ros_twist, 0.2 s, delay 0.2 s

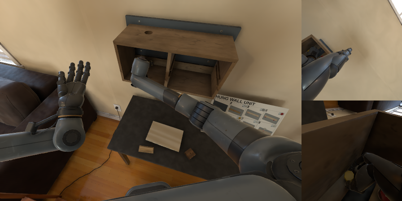R 781 -103 407, 63 -71 -30, 61 70 -37, 15, tips 16 25 123, 25 67 125, 6 45 63, -14 43 56. L 476 203 652, 44 -3 90, -90 6 44, 28, tips 58 -103 74, 33 -143 97, 6 -153 101, -22 -144 97. Base. Head -9 52. Camera 125 -11 870, 61 -9 -78, -15 -99 0

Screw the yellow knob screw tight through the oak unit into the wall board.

right_twist: {linear: {x: 0.021, y: -0.012, z: 0.000}, angular: {x: 0.00, y: 0.00, z: 0.00}}
right_gripper: {position: 0.000}
right_thumb: {thumb_x: 0.000, thumb_y: 0.000, thumb_z: 0.000}
right_index: {index_x: 0.000, index_y: 0.000, index_z: 0.000}
right_middle: {middle_x: 0.000, middle_y: 0.000, middle_z: 0.000}
right_ring: {ring_x: 0.000, ring_y: 0.000, ring_z: 0.000}
left_twist: {linear: {x: 0.000, y: 0.000, z: 0.000}, angular: {x: 0.00, y: 0.00, z: 0.00}}
left_gripper: {position: 0.028}
left_thumb: {thumb_x: 0.000, thumb_y: 0.000, thumb_z: 0.000}
left_index: {index_x: 0.000, index_y: 0.000, index_z: 0.000}
left_middle: {middle_x: 0.000, middle_y: 0.000, middle_z: 0.000}
left_ring: {ring_x: 0.000, ring_y: 0.000, ring_z: 0.000}
cmd_vel: {linear: {x: 0.000, y: 0.000}, angular: {z: 0.00}}
head: {pan: 0.00, tilt: 0.00}
